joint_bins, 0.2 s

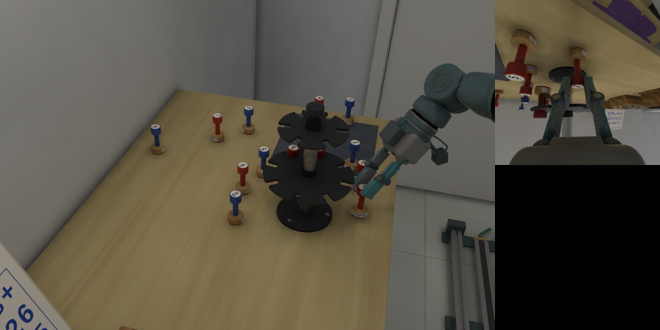R joints 42 75 9 9 36 -67 96, 507 -240 69, 50 29 -82, -51 86 0, 21. Torso joints 715. Base. Camera 526 562 664, 21 -79 -58, -96 -27 1

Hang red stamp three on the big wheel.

131 134 132 132 127 112 116 31 128 128 128 128
